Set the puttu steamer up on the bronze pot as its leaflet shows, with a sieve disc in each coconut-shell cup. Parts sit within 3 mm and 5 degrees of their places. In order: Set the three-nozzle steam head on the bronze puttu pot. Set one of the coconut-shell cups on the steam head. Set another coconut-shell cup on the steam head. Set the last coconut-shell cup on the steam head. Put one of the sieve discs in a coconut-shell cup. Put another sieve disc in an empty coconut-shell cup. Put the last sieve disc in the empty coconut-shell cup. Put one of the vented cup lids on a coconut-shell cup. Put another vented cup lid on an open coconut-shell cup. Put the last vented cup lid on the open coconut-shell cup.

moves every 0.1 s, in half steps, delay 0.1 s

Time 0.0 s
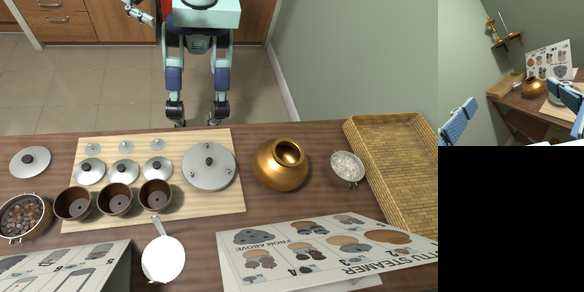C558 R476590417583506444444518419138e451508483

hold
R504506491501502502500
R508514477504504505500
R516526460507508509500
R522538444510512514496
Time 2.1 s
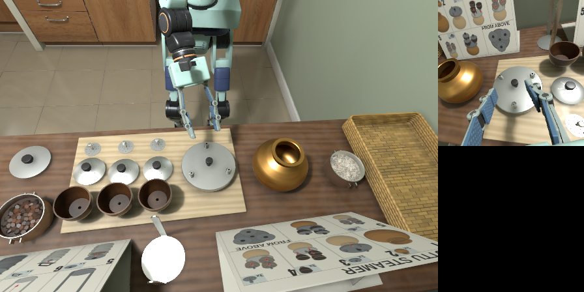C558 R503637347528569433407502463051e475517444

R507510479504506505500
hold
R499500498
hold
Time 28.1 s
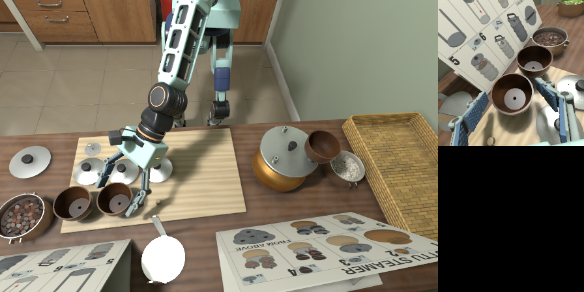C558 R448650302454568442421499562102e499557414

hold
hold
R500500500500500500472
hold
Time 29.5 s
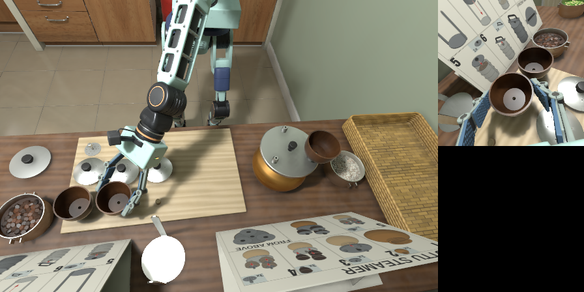C558 R448646302455567442421499561085e498551416

R551436511500476500500
R569442516500468500500
R576444518500466500500
R578446518502466499500
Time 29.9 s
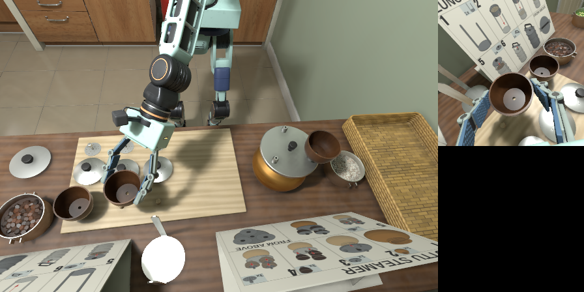C558 R460632305466567434411499545085e499536424

R578446518502464499500
R576446518501464498500
R578446520501464498500
R578448518499464498500
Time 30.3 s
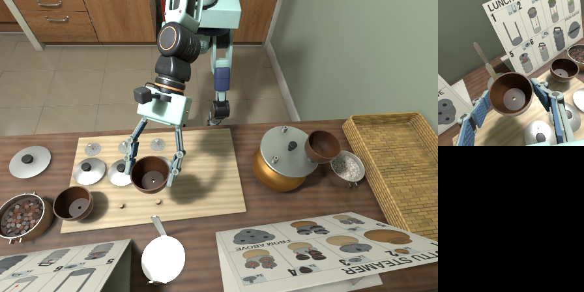C558 R477620309485567428402499520085e490524434

R578448518500464500500
R578446518500464500500
R578446518499462498500
R580452519501462498500
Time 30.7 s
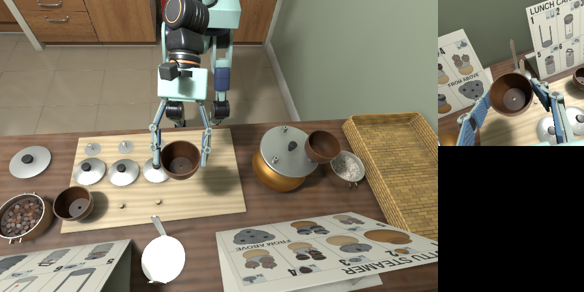C558 R494609313504567426400499493085e476520441

R580458517501464498500
R582466519499464498500
R586474520499462498500e453524494
R586482520499464498500e461530486
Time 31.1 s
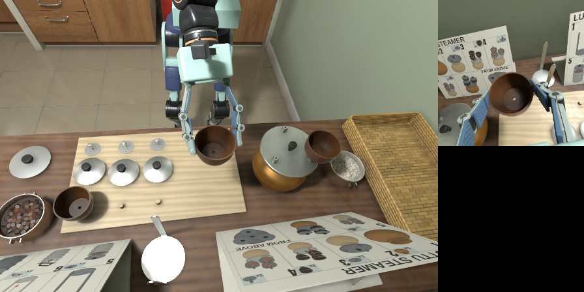C558 R512601317524567430406499467085e464522442

R592490518499464498500e464538477
R590496519499464498500e471542471
R584500518501466498500e479544469
R576500518501470498500e485544469
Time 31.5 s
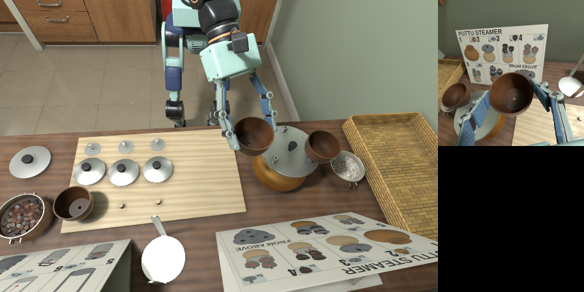C558 R532598322542567439418499442085e458531437

R558500513499478498500e491534475
R540500510500486500500e497522482
R518500505500494500500e499512490
Re499504498
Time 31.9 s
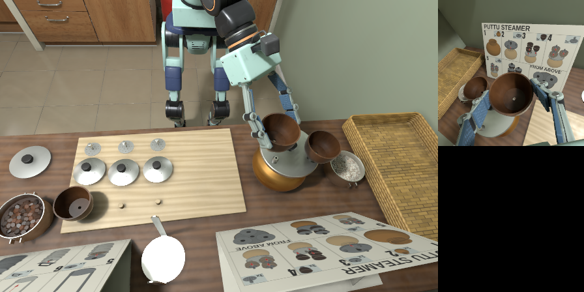C558 R543598324550567446427499431085e457536433

R500500500
hold
R502502499
R515512502
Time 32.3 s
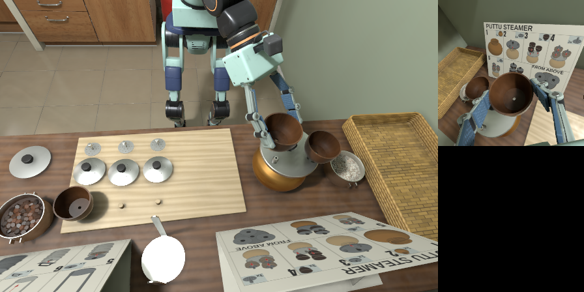C558 R543599324551567446427499431085e457536433

R528526503
R532544504
R530554504
R515556502
